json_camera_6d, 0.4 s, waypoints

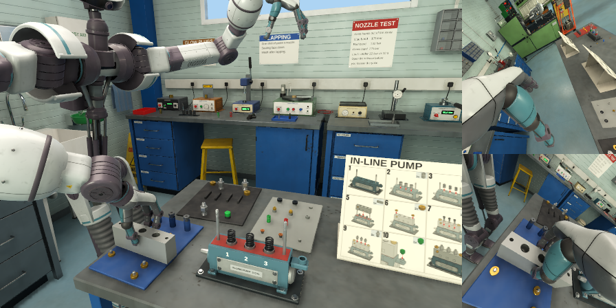R -258 232 806, 3 95 31, 43 -29 85, 38, tips 22 29 153, 34 87 155, 9 87 154. L 215 -475 1096, 2 95 32, -99 -1 10, 119, tips 21 14 152, 30 -130 154, 6 -130 154. Base. Camera 540, -3 -95 -32
{"right": {"position": [-0.258, 0.232, 0.806], "rotation": [-0.901, -0.108, 0.419, 0.432, -0.289, 0.854], "gripper": 0.038, "thumb": [0.022, 0.029, 0.153], "index": [0.034, 0.087, 0.155], "middle": [0.009, 0.087, 0.154]}, "left": {"position": [0.215, -0.475, 1.096], "rotation": [-0.101, 0.320, -0.942, -0.995, -0.013, 0.102], "gripper": 0.119, "thumb": [0.021, 0.014, 0.152], "index": [0.030, -0.130, 0.154], "middle": [0.006, -0.130, 0.154]}, "base": [0.000, 0.000, 0.000]}

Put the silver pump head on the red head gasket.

{"right": {"position": [-0.211, 0.121, 0.743], "rotation": [-0.620, -0.221, 0.753, 0.784, -0.212, 0.584], "gripper": 0.023, "thumb": [0.024, 0.054, 0.146], "index": [0.033, 0.074, 0.152], "middle": [0.008, 0.074, 0.150]}, "left": {"position": [0.214, -0.475, 1.097], "rotation": [-0.101, 0.319, -0.942, -0.995, -0.013, 0.102], "gripper": 0.119, "thumb": [0.021, 0.014, 0.152], "index": [0.030, -0.130, 0.154], "middle": [0.006, -0.130, 0.154]}, "base": [0.000, 0.000, 0.000]}
